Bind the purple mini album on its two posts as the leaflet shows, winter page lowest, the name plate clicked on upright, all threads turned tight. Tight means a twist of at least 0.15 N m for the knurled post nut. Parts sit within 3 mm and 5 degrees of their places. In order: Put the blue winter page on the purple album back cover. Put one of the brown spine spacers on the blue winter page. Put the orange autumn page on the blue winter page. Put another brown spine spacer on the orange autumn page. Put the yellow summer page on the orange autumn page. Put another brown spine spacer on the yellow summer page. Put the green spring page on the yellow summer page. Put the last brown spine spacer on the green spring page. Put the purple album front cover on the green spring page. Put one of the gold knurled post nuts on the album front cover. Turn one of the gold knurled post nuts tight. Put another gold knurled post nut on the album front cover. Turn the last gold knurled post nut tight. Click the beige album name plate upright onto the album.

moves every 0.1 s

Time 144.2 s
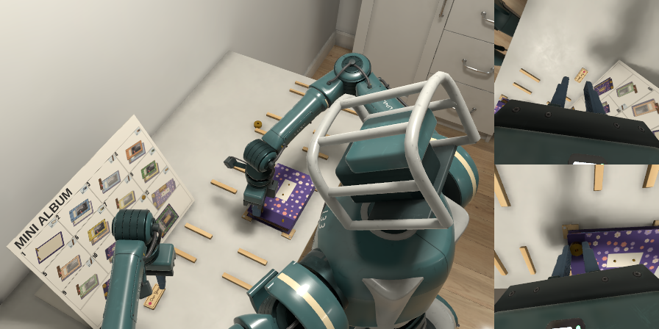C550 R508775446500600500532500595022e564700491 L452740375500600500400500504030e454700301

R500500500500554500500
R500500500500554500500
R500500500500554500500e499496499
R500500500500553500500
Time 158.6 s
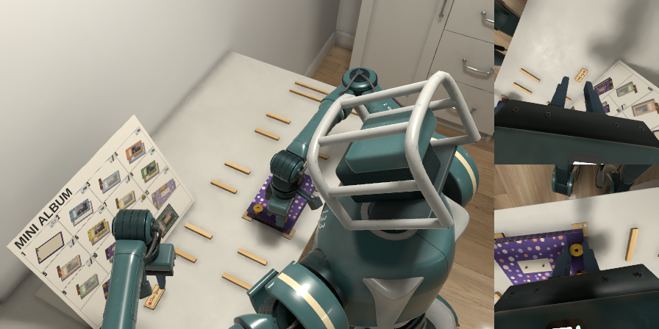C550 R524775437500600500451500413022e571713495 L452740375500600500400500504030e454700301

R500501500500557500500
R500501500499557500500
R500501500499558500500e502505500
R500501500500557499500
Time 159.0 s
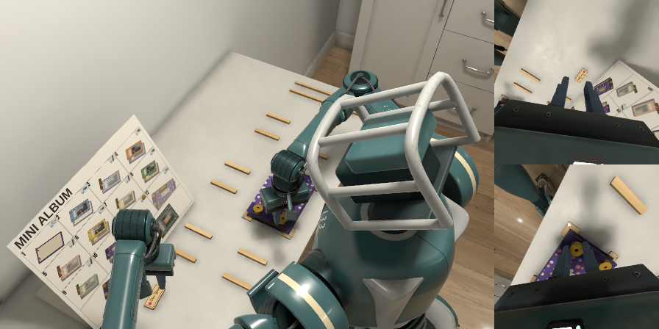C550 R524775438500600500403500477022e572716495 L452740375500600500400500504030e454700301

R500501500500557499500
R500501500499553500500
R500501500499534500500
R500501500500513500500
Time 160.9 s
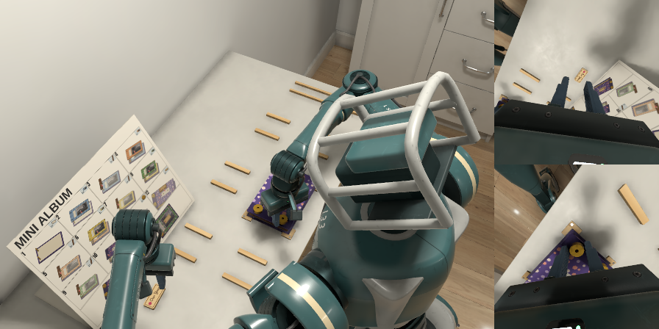C550 R524775437501600500417500445031e572715495 L452740375500600500400500504030e454700301

R500499500500443501500
R500499500500443501500
R500500500500442500500
R500500500500442500500e498492500
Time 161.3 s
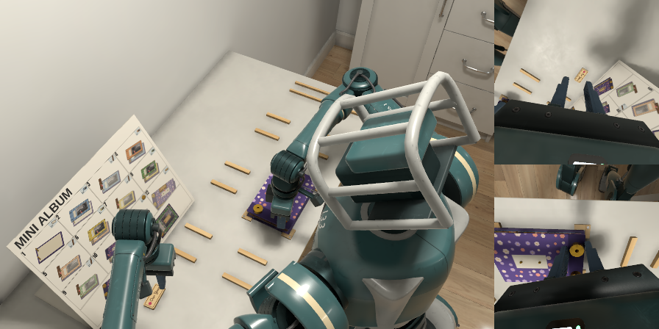C550 R524775437501600500485500401031e572713495 L452740375500600500400500504030e454700301

R500500500500442500500
R500500500500442501500
R500500500500442501500
R500500500500442500500
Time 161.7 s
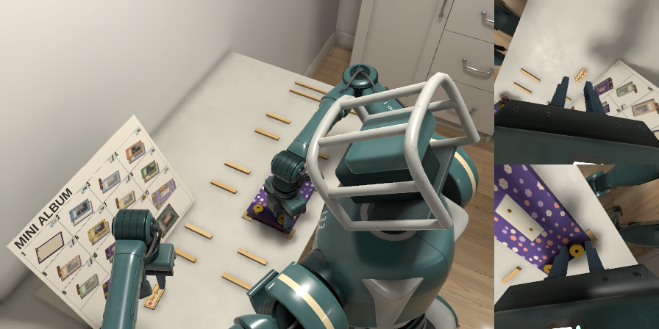C550 R524775438500600500564500423031e571711495 L452740375500600500400500504030e454700301

R500500500500442500500
R500500500500442500500e499492500
R500500500500443500500
R500499500500442500500
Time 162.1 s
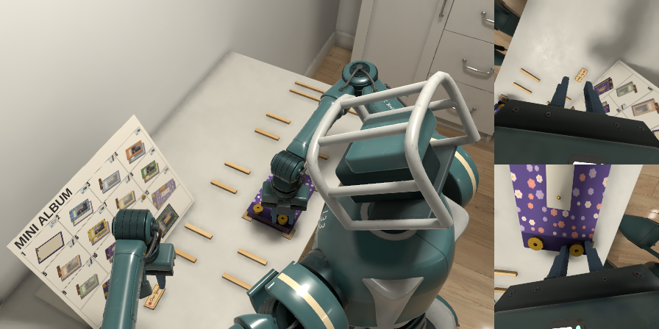C550 R524775437500600500600500497031e571708495 L452740375500600500400500504030e454700301

R500500500500442500500
R500500500500442501500
R500500500500442501500
R500500500500442500500
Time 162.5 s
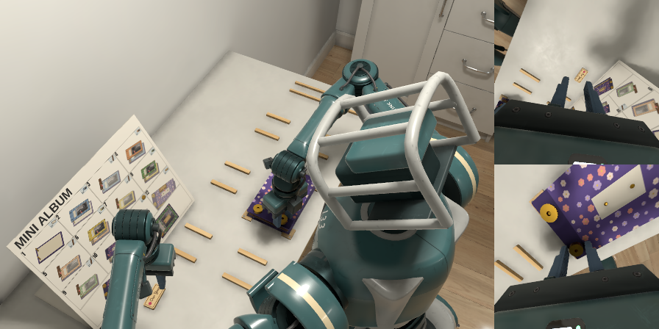C550 R524775437500600500568500573031e571707495 L452740375500600500400500504030e454700301

R500500500500442500500
R500500500500443500500e499492500
R500499500500442500500
R500500500500442501500
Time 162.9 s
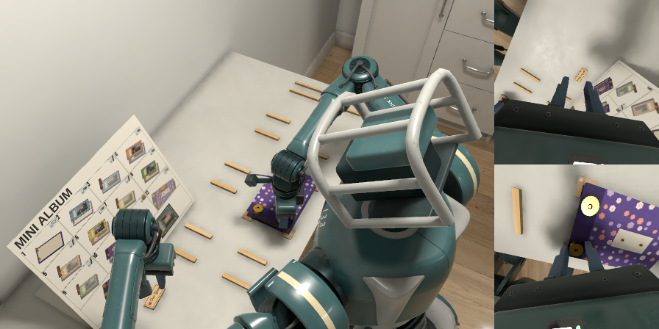C550 R524775437500600500490500600031e570704494 L452740375500600500400500504030e454699301

R500501500500455501469
R500500501500477500500
hold
hold
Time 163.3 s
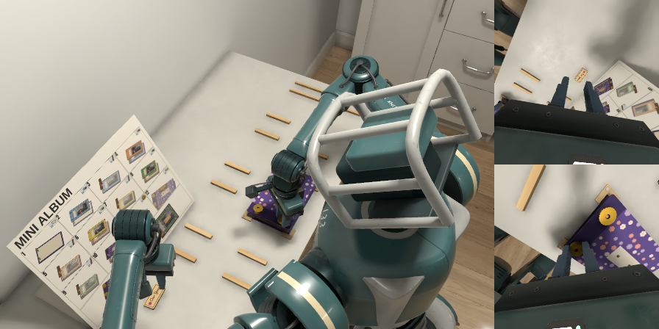C550 R524775437500600499460500592022e571704494 L452740375500600500400500504030e454699301

R500500500500513500500
R500500500500533500500
R500500500500548499500
R500500501500553499500
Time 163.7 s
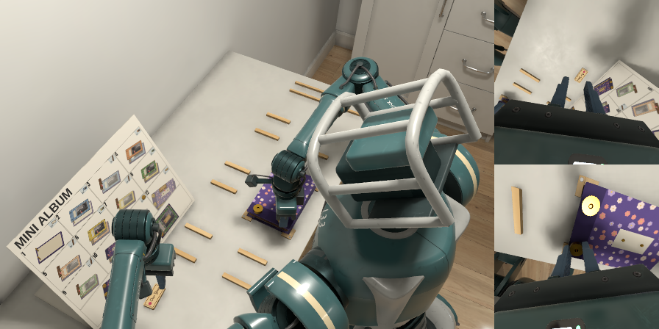C550 R524775437500600500510500600022e571705495 L452740375500600500400500504030e454699301

R500500501500554499500e500501500 Le501500500
R500500501500555500500 Le499504502
R500500501500555500500
R500500501500555499500
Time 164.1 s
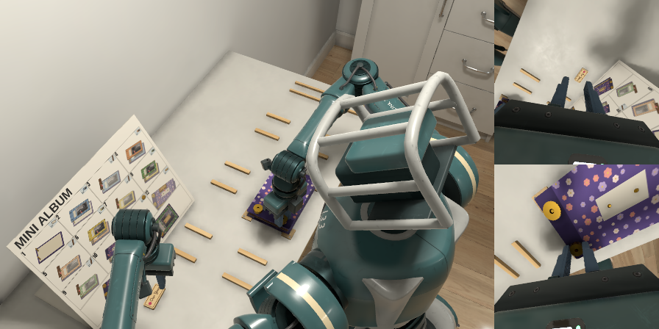C550 R524775437500600500578500563022e571706495 L452740375500600500400500504030e454700301

R500500501500554499500
R500500501500554500500
R500500501500555500500
R500500501500555499500e500503500
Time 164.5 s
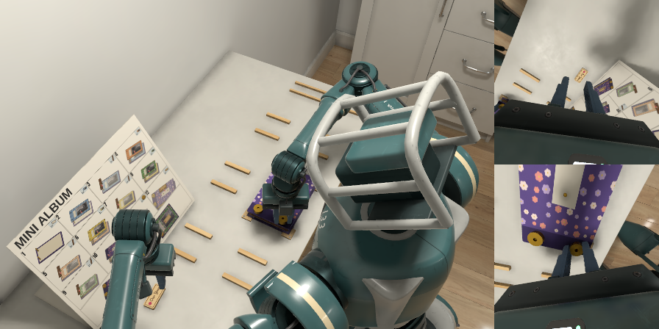C550 R524775437499600500600501499022e571709495 L452740375500600500400500504030e454700301

R500500501500555499500
R500500501500554499500
R500500501500554500500e501504500
R500500501500554500500
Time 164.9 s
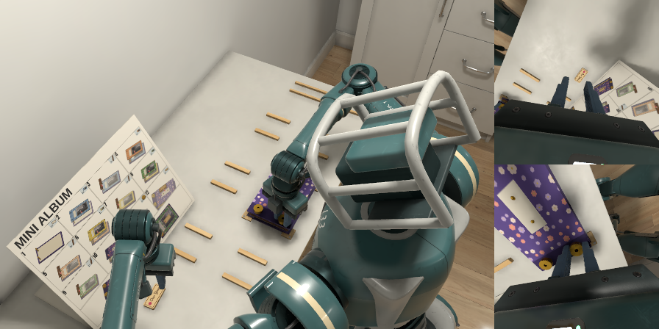C550 R524775437500600501569500428022e571710495 L452740375500600500400500504030e454700301

R500500501499554500500e501501500
R500500501499555500500
R501500501499554499500
R501500500500554499500
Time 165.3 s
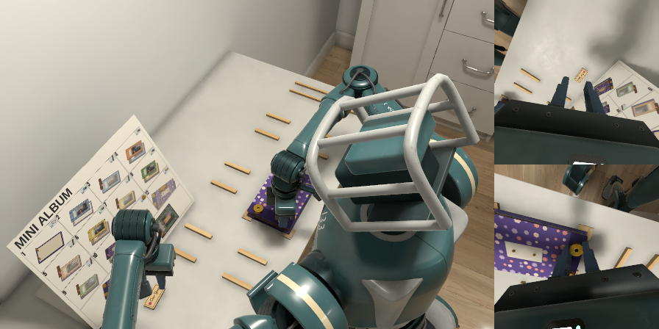C550 R524775437500600500497500400022e572712495 L452740375500600500400500504030e454701301

R500500500500555499500
R500500500499554500500
R500500500499554500500
R500500500500554499500
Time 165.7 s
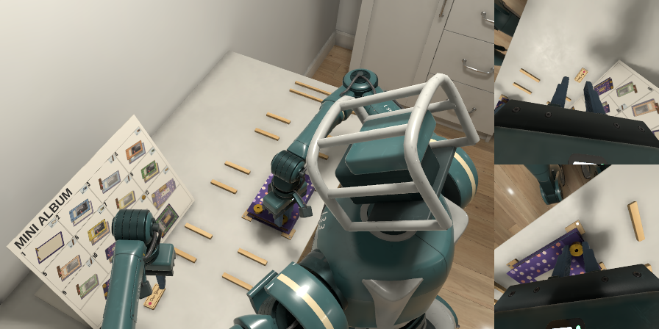C550 R524775438500600500421500439022e572715495 L452740375500600500400500504030e454701302

R500500500499555499500e501502500
R500500500499555500500
R500500500500554500500
R500500500500553499500
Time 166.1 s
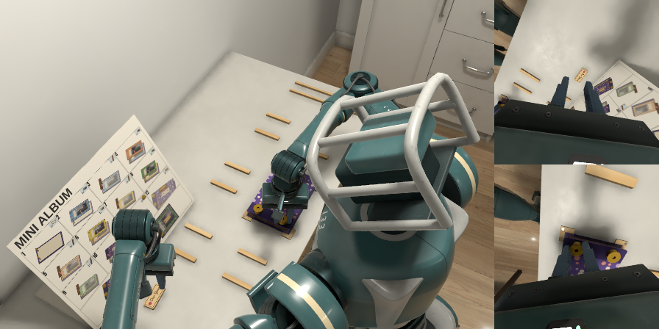C550 R524775438500600500401500514022e573716495 L452740375500600500400500504030e454701301

R500500500500543499500
R500500500500522500500
hold
hold
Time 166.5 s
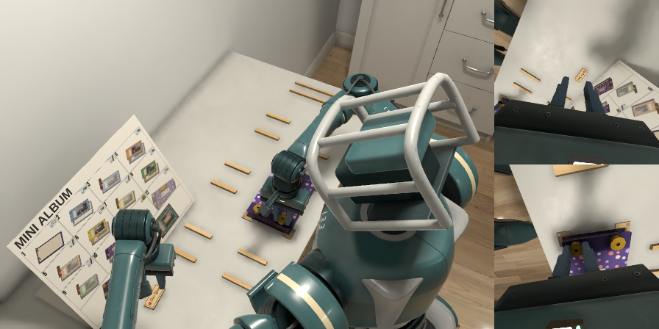C550 R524775438500600500409500542022e573718495 L452740375500600500400500504030e454701301

R500500500500499500510
R500500500500500500509
hold
hold
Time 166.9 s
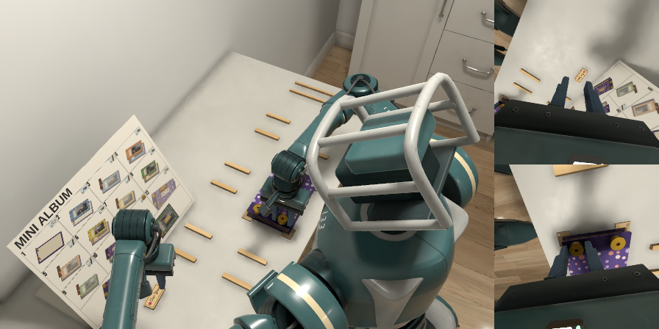C550 R524775438500600500409500542031e573718495 L452740375500600500400500504030e454701301

R500500500500496500500
R500500500500476500500
R500500500500455500500
R500500500500444500500
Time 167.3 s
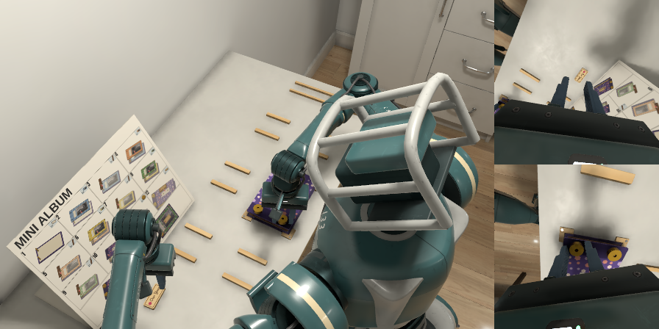C550 R524775438500600500400500499031e573717495 L452740375500600500400500504030e454701301

R500500500500443500500e498491500
R500500500500443500500
R500499500500442500500
R501500500500442500500
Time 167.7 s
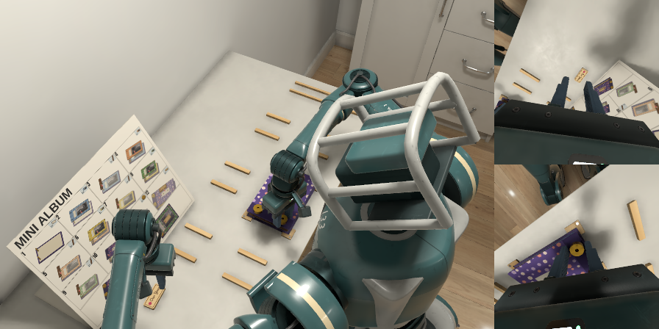C550 R524775438501600500434500425031e572714495 L452740375500600500400500504030e454700301

R500500500500441501500
R500500500500442501500
R500500500500442501500e498492499
R500500500500443500500
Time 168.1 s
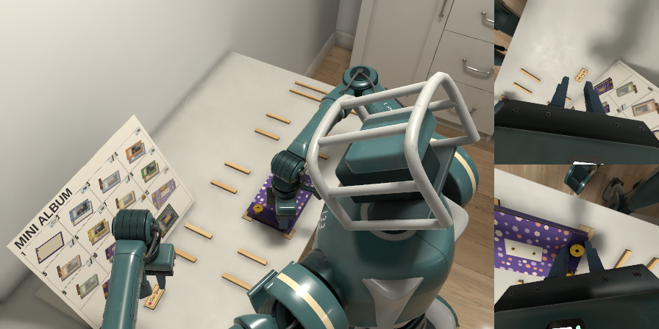C550 R524775438500600500512500401031e572712495 L452740375500600500400500504030e454700301

R500499500500442500500
R500499500500442500500
R500500500500442500500
R500500500500443500500
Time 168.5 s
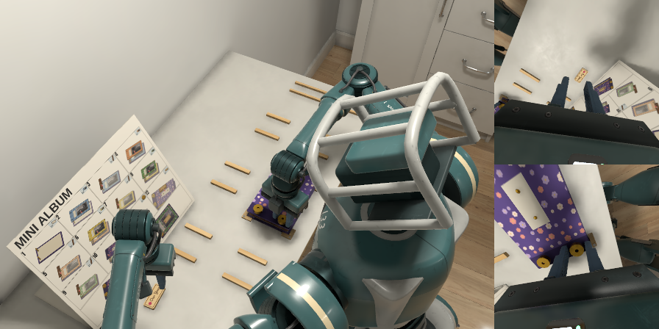C550 R524775438500600500576500435031e571710495 L452740375500600500400500504030e454700301

R500500500500442501500
R500500500500442501500e499492500
R500500500500443500500
R500500500500442500500
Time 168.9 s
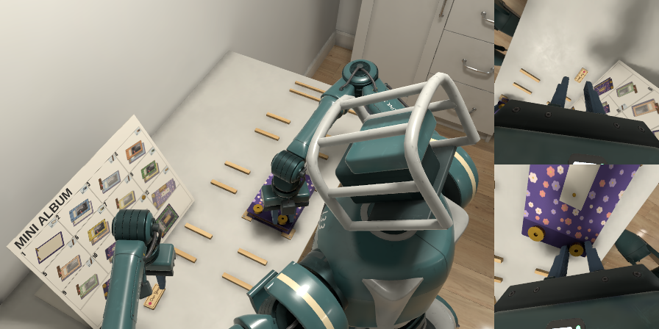C550 R524775438500600500599500514031e571707495 L452740375500600500400500504030e454701301

R500500500500442500500
R500500500500442500500
R500499500500442500500
R500500500500442500500
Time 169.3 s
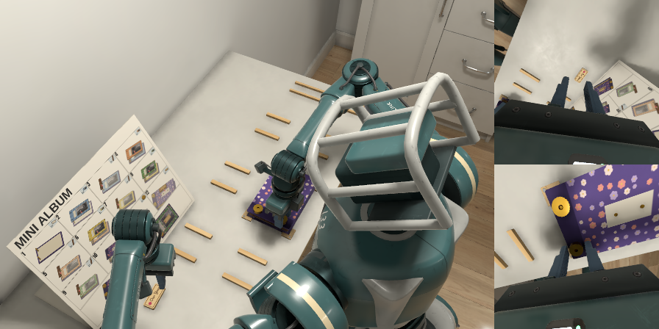C550 R524775438500600500546500589031e571706495 L452740375500600500400500504030e454701301

R500500500500442501500e500494500
R500500500500442501500
R500500500500446500469
R500500500500466500500
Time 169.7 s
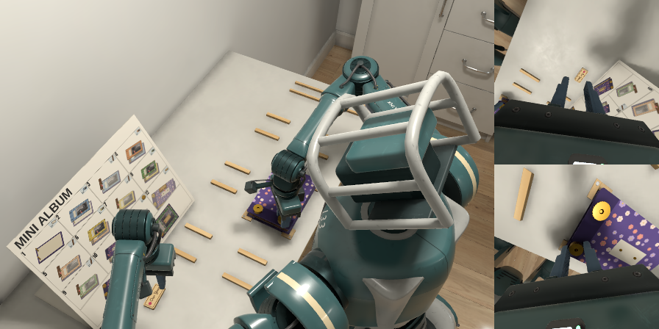C550 R524775438500600500476500597027e571704494 L452740375500600500400500504030e454700301

R500500500500487500500
hold
R500500500500504500500
R500500500500524500500
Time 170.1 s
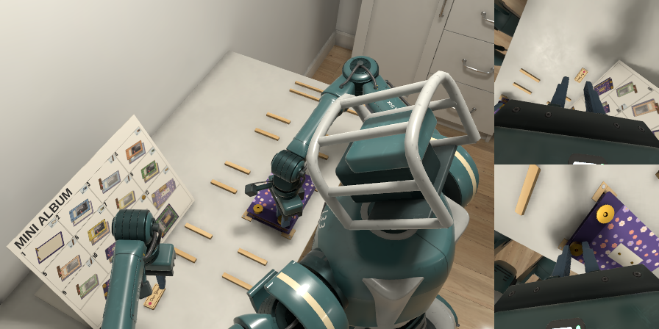C550 R524775437500600499470500596022e571704494 L452740375500600500400500504030e454700301

R500500500500545500500
R500500501500556500500
R500500501500557499500e499501499
R500500501500558499500
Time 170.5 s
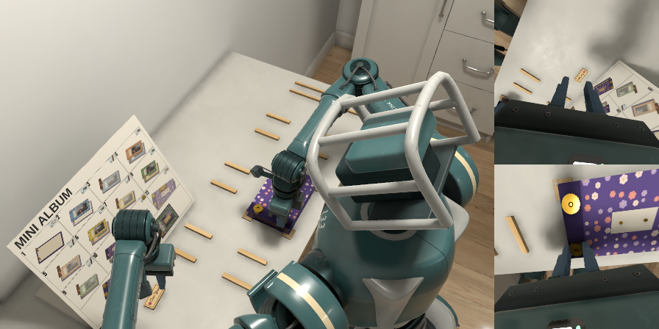C550 R524775437499600500538500592022e571706494 L452740375500600500400500504030e454700301

R500500501500558499500
R500500501500558500500
R500500501500558500500
R500500501500558499500e499501500
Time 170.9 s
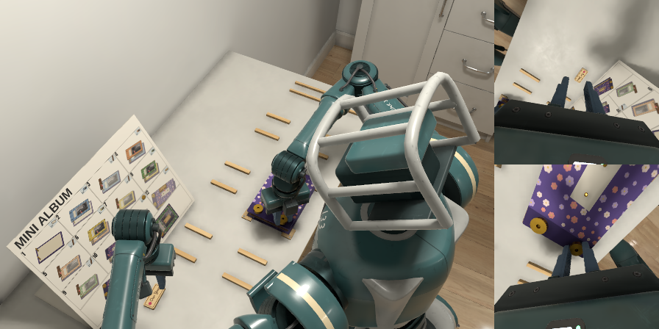C550 R524775437500600500597500523022e571708495 L452740375500600500400500504030e454700301

R500500501500557499500
R500500501500558499500
R500500501500558500500
R500500501500558500500
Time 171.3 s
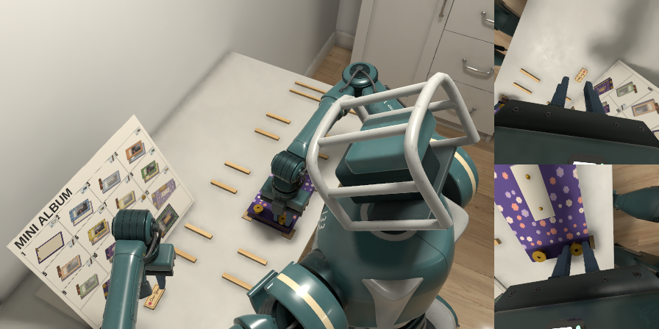C550 R524775437500600500582500443022e571709495 L452740375500600500400500504030e454701301

R500500501500559499500
R500500501500558499500e500502500
R500500501500557499500
R500500501500558500500
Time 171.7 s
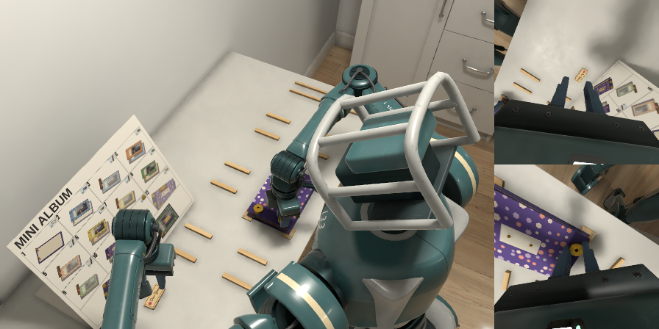C550 R524775437500600500511500401022e571711495 L452740375500600500400500504030e454700301

R500500500500559500500
R500500500499558500500
R500500500499558500500e503505501
R500500500499558500500
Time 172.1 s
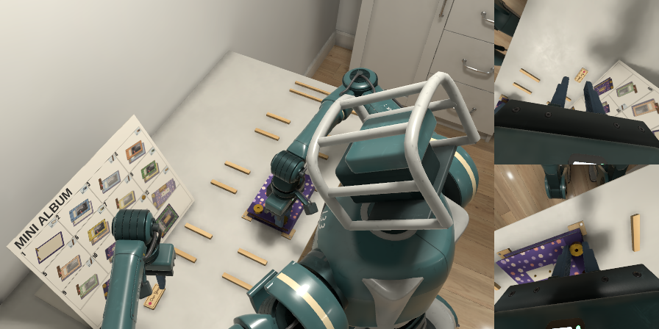C550 R524775438500600500433500426022e572714495 L452740375500600500400500504030e454700301

R500500500499558500500
R500500500499558500500e502505500
R500500500499558500500
R500500500499558499500
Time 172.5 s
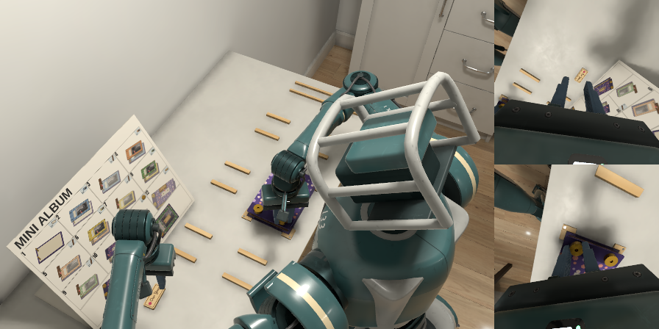C550 R524775438500600500400500501022e573716495 L452740375500600500400500504030e454700301

R500500500499554499500
R500500500500534500500
hold
hold
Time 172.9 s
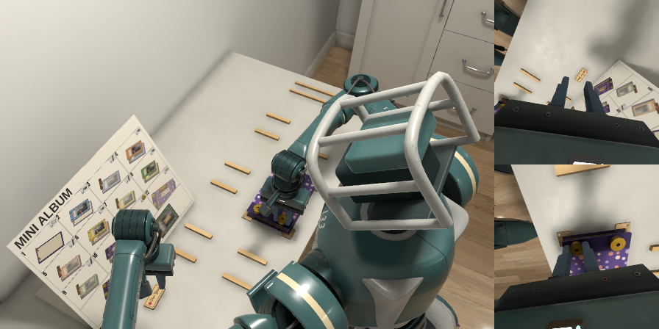C550 R524775438500600500409500541022e573718495 L452740375500600500400500504030e454700301

hold
R500500500500500500510
R500500500500500500509
hold
hold
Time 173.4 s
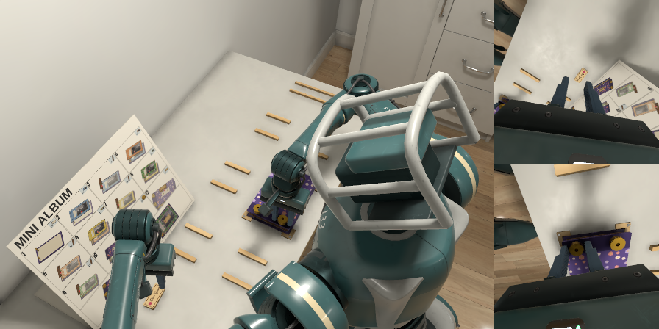C550 R524775438500600500409500541031e573718495 L452740375500600500400500504030e454700301

R500500500500487500500
R500500500500465500500e498493500
R500500500500449500500
R500500500500443500500
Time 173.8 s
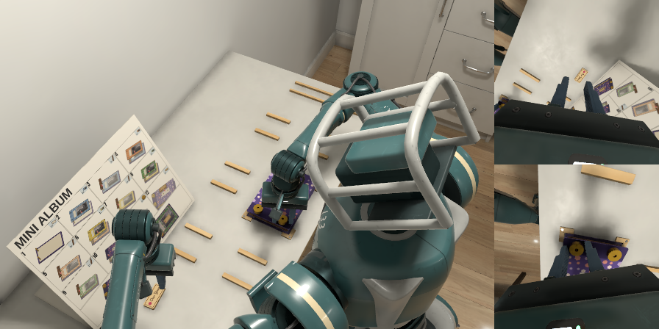C550 R524775438500600500400500499031e573716495 L452740375500600500400500504030e454700301

R500500500500442500500
R500499500500443501500
R500499500500442501500e498490500
R500500500500442501500
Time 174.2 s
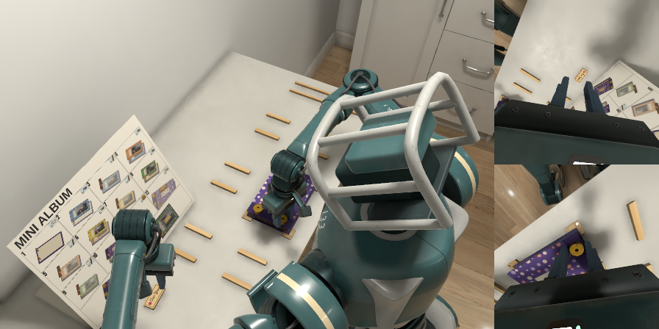C550 R524775438500600500434500425031e572714495 L452740375500600500400500504030e454701301

R500500500500441500500
R501500500500442500500
R500500500500443501500
R500500500500442501500
